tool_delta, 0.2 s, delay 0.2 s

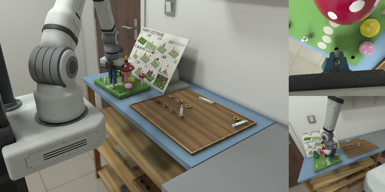R -155 474 1143, 0 100 0, 95 0 -32, 10. Base. Camera 1342, 0 44 90, 100 -1 0

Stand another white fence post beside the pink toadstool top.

R502499506500500499490 B500500500
